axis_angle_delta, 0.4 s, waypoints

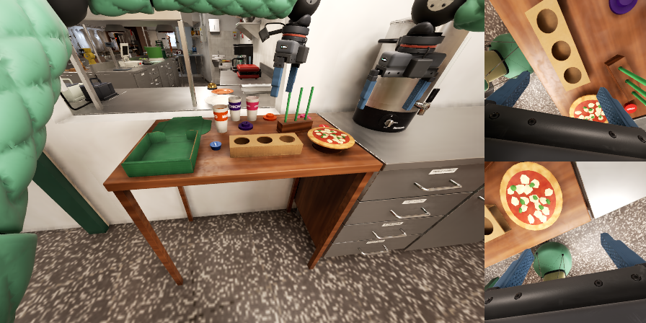R 620 -377 194, 6 -1 -100, -6 -100 0, 110. L 692 -104 213, -5 9 -99, 85 -52 -9, 110. Base. Head 2 36. Camera 148 0 335, 80 4 -59, 4 -100 0

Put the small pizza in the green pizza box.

right position: -0.6 3.3 -1.8; rotation: 0.02 -0.77 -0.64 2.7
left position: 3.3 -10.2 -0.7; rotation: 0.09 -0.03 1.00 34.1
